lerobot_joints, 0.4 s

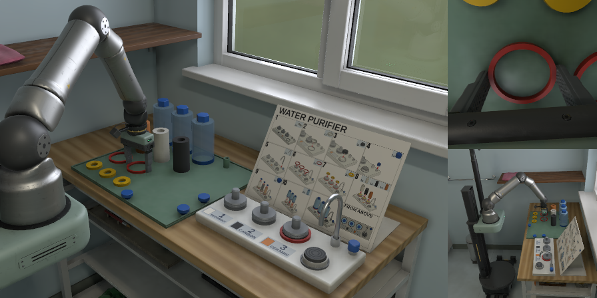R joints -31 56 -2 91 4 33 18, 531 277 21, 0 0 -100, -15 99 0, 80. Torso joints 574. Base. Camera -341 -938 765, 66 62 -42, 69 -72 2
{"j1.pos": -30.9, "j2.pos": 55.9, "j3.pos": -2.4, "j4.pos": 91.0, "j5.pos": 3.9, "j6.pos": 33.2, "j7.pos": 17.9, "grip.pos": 73, "t1.pos": 573.7, "forward.pos": 0.0, "left.pos": 0.0, "turn_left.pos": 0.0}

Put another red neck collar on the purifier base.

{"j1.pos": -28.9, "j2.pos": 52.1, "j3.pos": -2.3, "j4.pos": 94.1, "j5.pos": 3.7, "j6.pos": 33.9, "j7.pos": 16.4, "grip.pos": 69, "t1.pos": 573.8, "forward.pos": 0.0, "left.pos": -0.1, "turn_left.pos": 0.0}
